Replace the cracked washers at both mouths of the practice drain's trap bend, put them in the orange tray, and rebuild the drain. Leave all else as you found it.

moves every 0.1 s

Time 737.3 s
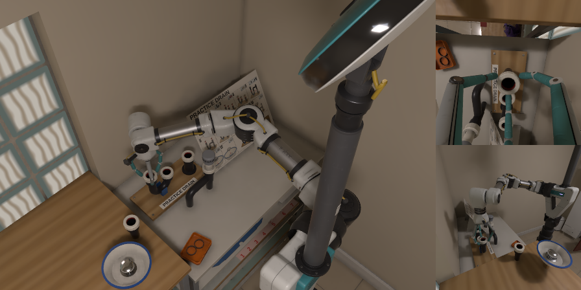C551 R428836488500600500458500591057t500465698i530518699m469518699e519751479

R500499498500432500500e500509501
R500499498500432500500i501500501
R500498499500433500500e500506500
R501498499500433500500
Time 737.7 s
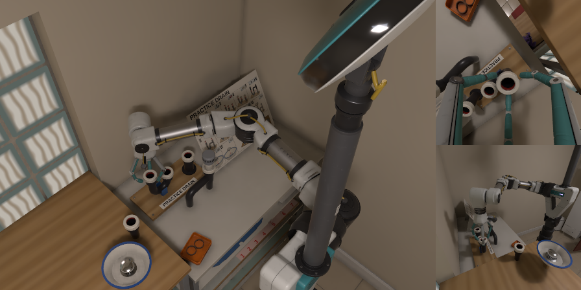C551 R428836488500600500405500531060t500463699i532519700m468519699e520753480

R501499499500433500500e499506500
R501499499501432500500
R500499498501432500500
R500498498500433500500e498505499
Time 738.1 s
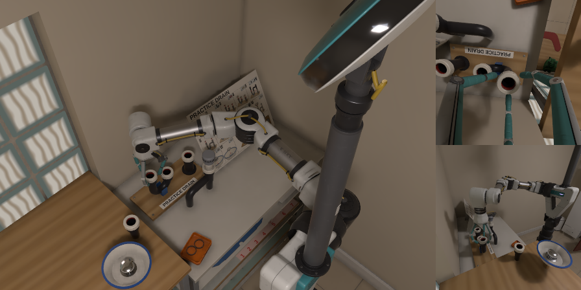C551 R428836488500600500412500452060t500463699i532519700m468519699e520755481

R500499498500433500500
R500499499500433500500
R500499499501432500500e498505499
R500499498501432500500
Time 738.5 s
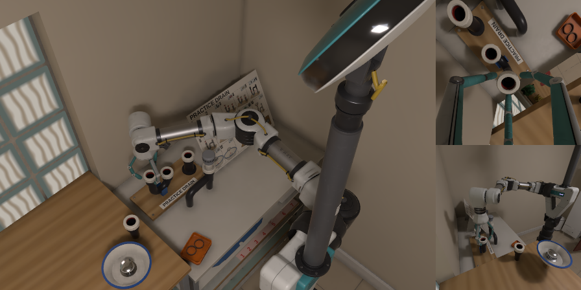C551 R428836488500600499474499403060t500463699i532519700m468519699e520757481

R501498498501432500500
R501499498500433500500e497503499
R500498499500433500500
R500498498500433500500
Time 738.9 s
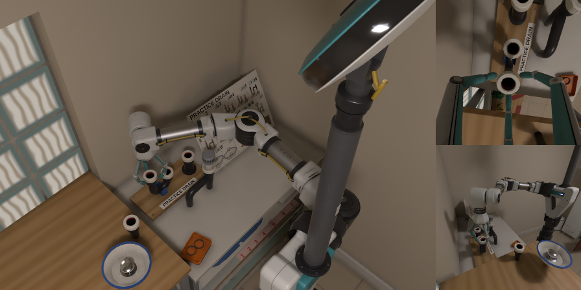C551 R428836488500600499553500415060t500463699i532519700m468519699e520758481

R500498498501436500500
R500499499501455500500e498503499
R500499499500477500500
R500499498500492500500
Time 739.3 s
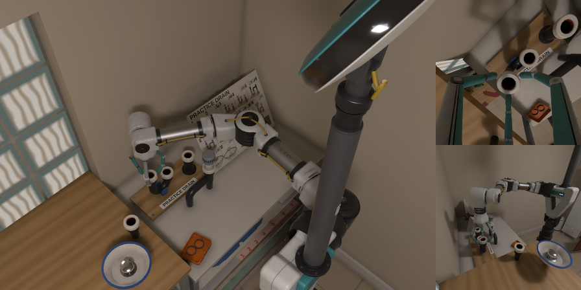C551 R428836488500600500591500459060t500463699i532519700m468519699e520758481

Rm500500501
hold
R501499499500501500500t500502500i497498499m502499500
R501499499500503500500t500505500i495497500m504497500
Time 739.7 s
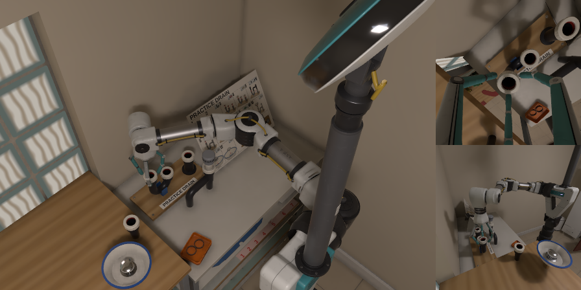C551 R428836488500600500592500460060t500464699i531518700m469519700e520758481

R500499499500505500500m504497500
R500499498500506500500t500505500i496498500m504497500
R500499498500510500500t500501500i499499500m501499500
R500499498500527500500t500515496i480488494m519489494
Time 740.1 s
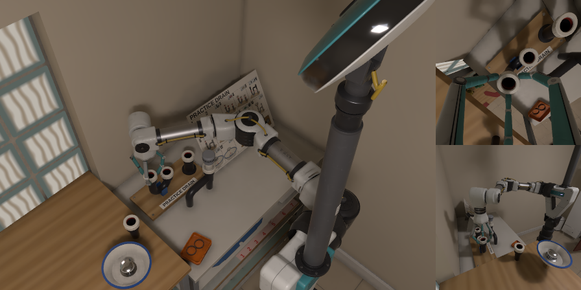C551 R428836488500600500589500454051t500468699i529516700m473516700e520758481

R500499498500546500500t500530490i461478484m537479485e498498498
R500499499500560500500t500538486i450473477m546473478
R501498498500566500500t500536487i453475478m543475480
R501498498500567500500t500534488i454475479m541475481e500498499
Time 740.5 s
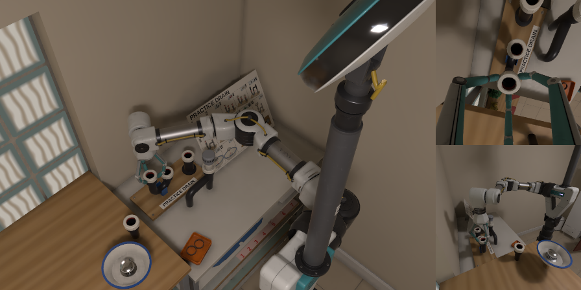C551 R428836488500600500544500410046t500471698i527515699m475515699e520758481

R501498498500567500500t500532489i456475481m540476482
R501498497500567500500e498496498
R501498497500568500500i457475481m540477482
R500498497500568500500
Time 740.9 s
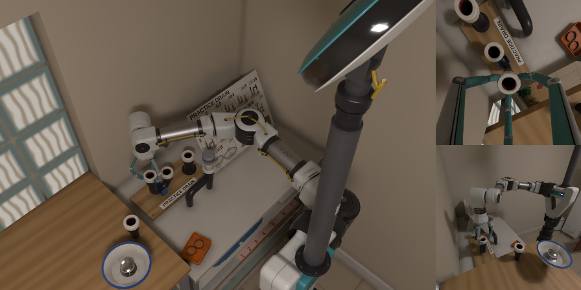C551 R428836488500600500465500406046t500471698i527516699m475515699e520756481

R500498497500568500500e496496497
R500498497500568500500
R500498497500567500500
R500498497500567500500e497498498
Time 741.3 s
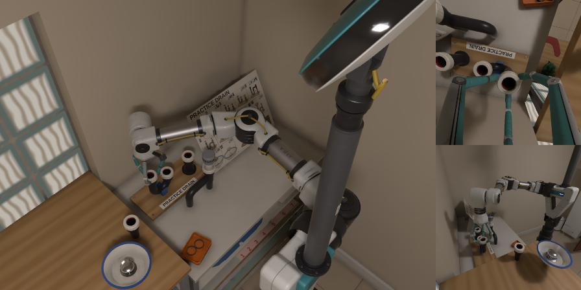C551 R428836488500600500408500461046t500471698i526516699m475515699e520755480

R500498497500567500500
R499498497500568500500e498496497
R499498497500568500500
R499498498500568500500e496495496
